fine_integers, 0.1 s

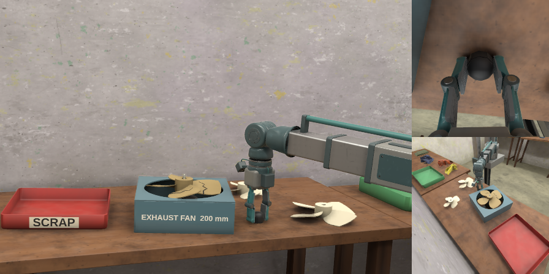R 359 -571 20, -1 0 -100, -98 -20 0, 34. Base. Camera 1110 935 524, -36 -92 -17, -93 36 4
35892,-57115,1965,24351,-19798,-62,3359,0,0,0

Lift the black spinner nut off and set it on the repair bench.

35894,-57094,1638,24353,-19793,-50,31,-15,0,0
